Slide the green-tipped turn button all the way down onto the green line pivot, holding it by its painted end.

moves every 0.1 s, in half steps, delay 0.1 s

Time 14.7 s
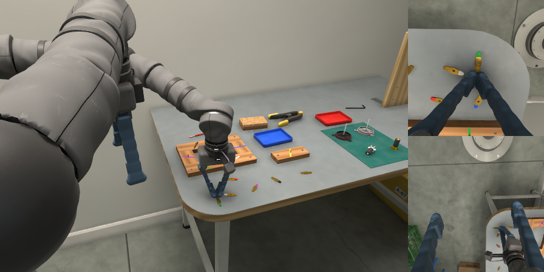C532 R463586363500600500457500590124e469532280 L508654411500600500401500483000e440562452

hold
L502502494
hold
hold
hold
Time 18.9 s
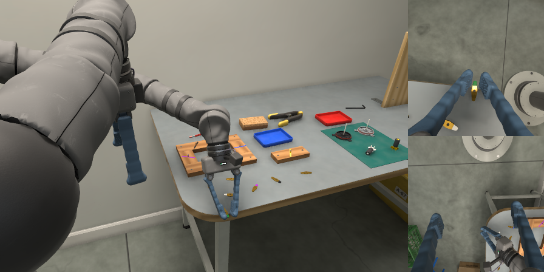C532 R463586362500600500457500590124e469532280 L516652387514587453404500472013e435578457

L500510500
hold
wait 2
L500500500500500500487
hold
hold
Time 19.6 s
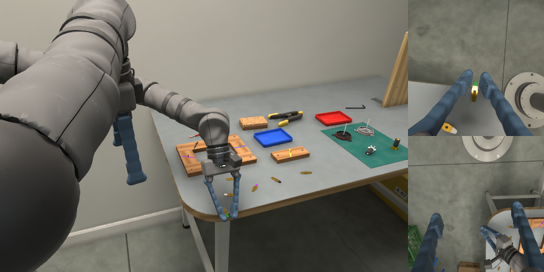C532 R463586362500600500457500590124e469532280 L516654387514587452404500472013e434580457

hold
hold
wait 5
L499494502
L498484506
L494466522
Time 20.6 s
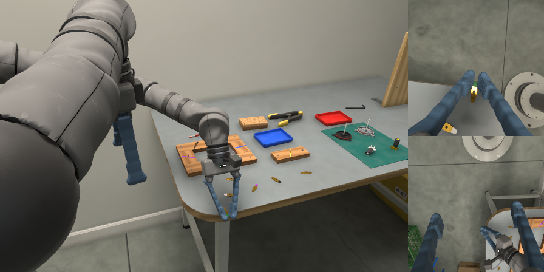C532 R463586362500600500457500590124e469532280 L516653387514587452404500472006e434580457

L490452542
L483446571
L476450591
L472464608499498502500
L469478617
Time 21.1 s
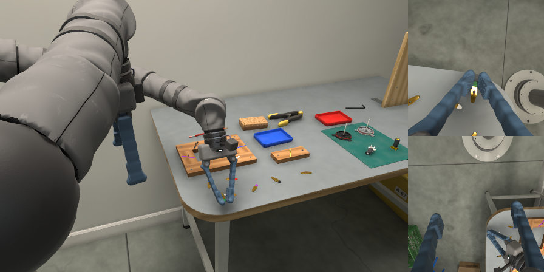C532 R463586362500600500457500590124e469532280 L513645396515587452404501472006e431575467

L468490621500498503500
L470498620502498501500
L472500611
L475502595500498500500
L481502574
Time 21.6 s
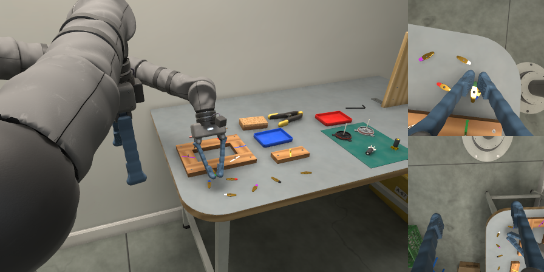C532 R463586362500600500457500590124e469532280 L508642420515587453405500470006e422572483

L485502553
L491500532
hold
hold
hold
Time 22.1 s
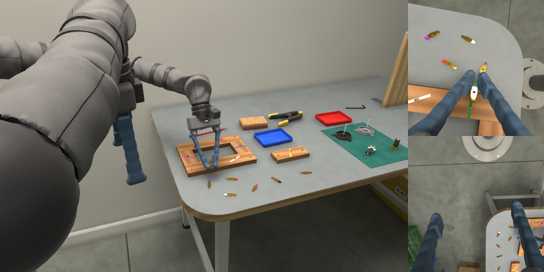C532 R463586362500600500457500590124e469532280 L505643430516587452405500470006e417572488

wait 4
L498502509
L497504519
L493508529500498500500
L491510535
L492510530
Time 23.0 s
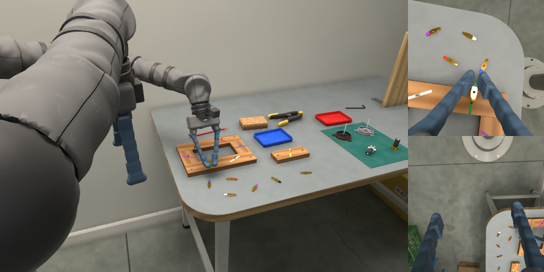C532 R463586362500600500457500590124e469532280 L504643433516587452405500469006e416572489

L493510526
L497510516
L498510509
hold
L499504502
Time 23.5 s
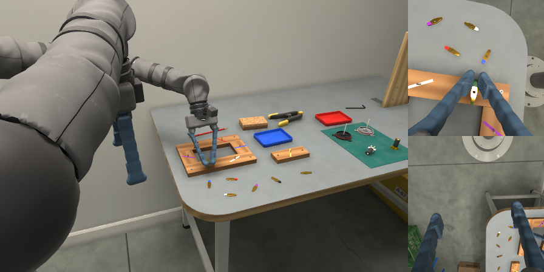C532 R463586362500600500457500590124e469532280 L503645437516587452405500469006e414573491

hold
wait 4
L500502500
hold
L500504500
L500504500
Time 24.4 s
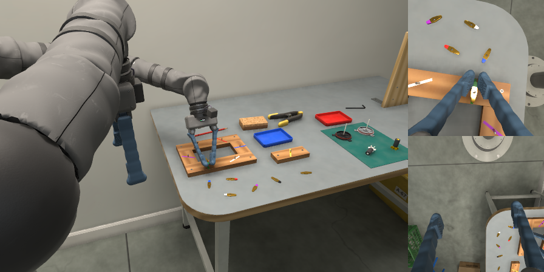C532 R463586362500600500457500590124e469532280 L503646438516587453405500469006e414573491

L500504500
L500504500
hold
hold
hold
hold
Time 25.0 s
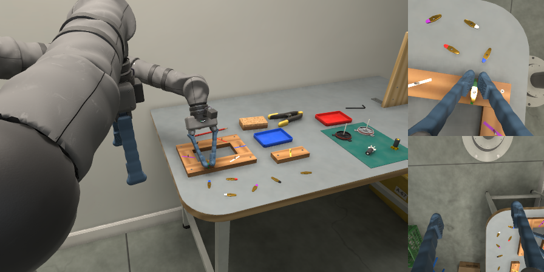C532 R463586362500600500457500590124e469532280 L503647438516587453405500469006e414573491

L500502500
L500504500
L500506500
L500508500
L500508500
L500508500
hold
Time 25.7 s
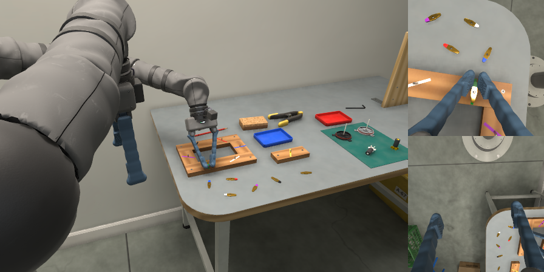C532 R463586362500600500457500590124e469532280 L503648438516587452405500469006e414574491

L500500500
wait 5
L500500500500500500510
hold
hold
L500498500
L500488497
L501474493499500502511
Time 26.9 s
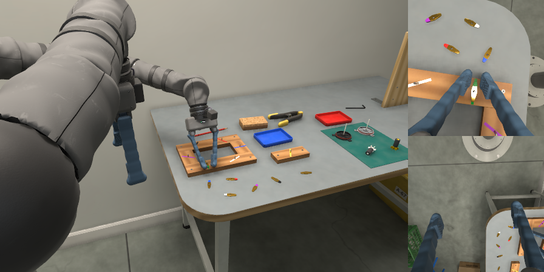C532 R463586362500600500457500590124e469532280 L503647438516587453405500469016e414574491

L505456488
L506444484500500500517
L508432478
L508422475500500500513
L508424475
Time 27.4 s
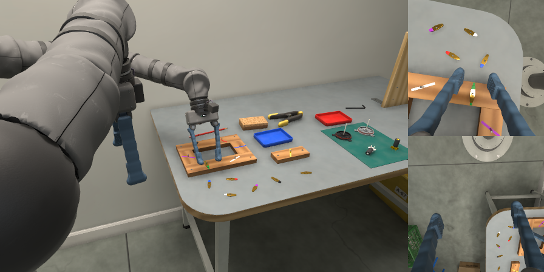C532 R463586362500600500457500590124e469532280 L504639435516587452405500469044e415570491

L507432477500500500505
L506448481
L505462486
L502476491
hold
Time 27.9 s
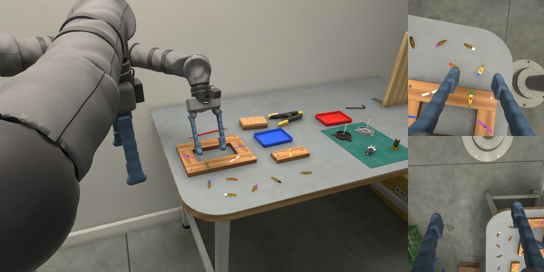C532 R463586362500600500457500590124e469532280 L505627431516587453405500469060e416564491

hold
hold
hold
hold
hold
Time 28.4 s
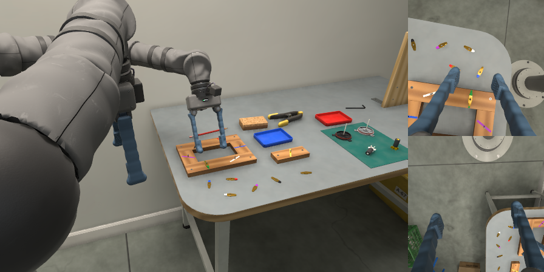C532 R463586362500600500457500590124e469532280 L505625431516587453405500469060e417563491

hold
hold
hold
hold
hold
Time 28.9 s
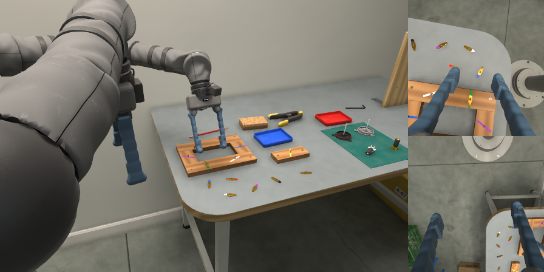C532 R463586362500600500457500590124e469532280 L505625431516587453405500469060e417563491

done
